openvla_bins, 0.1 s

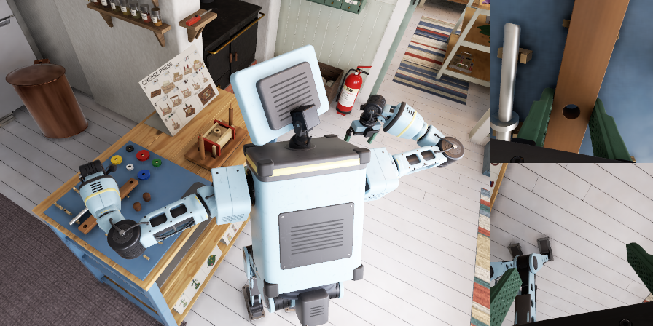R 504 -92 1362, -4 64 77, 98 -13 16, 110. L -542 165 1226, -5 65 76, 86 41 -29, 36. Base. Camera 1892, 4 -65 -76

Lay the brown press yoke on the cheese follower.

128 128 128 128 128 128 255 130 118 119 128 128 128 59 128 128 128
